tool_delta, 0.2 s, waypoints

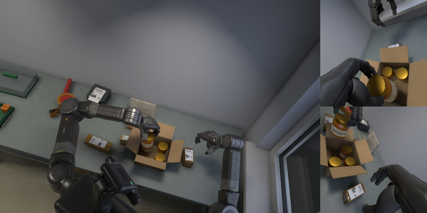R 403 1126 670, 0 100 0, -54 0 84, 55, tips 15 12 125, 24 82 126, 6 82 126, -10 40 66, -21 39 59. L 126 1124 708, 0 100 0, -89 0 -46, 47, tips 15 -16 124, 24 -78 125, 6 -78 125, -10 -43 56, -22 -42 51. Base. Camera 1387, 13 77 62, 99 -16 0

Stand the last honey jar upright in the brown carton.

R500501500501499501501t500500500i500500500m500500500r500500500l500500500 L499499499500500500486t503464490i499519496m500519495r500500499l500500500 B495489496
